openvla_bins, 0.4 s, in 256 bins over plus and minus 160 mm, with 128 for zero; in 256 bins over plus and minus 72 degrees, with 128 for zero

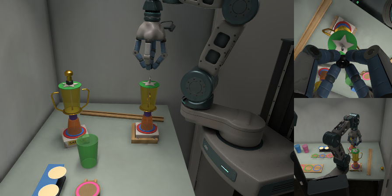R 10 -130 828, -5 91 41, -20 40 -90, 20, tips 0 -20 157, 20 0 157, 0 19 157, -20 0 157. Base. Camera 553, 5 -91 -41

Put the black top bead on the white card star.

130 146 140 128 128 128 9 128 128 128 128 128 128 128 128 128 128 128 128 128 128 128
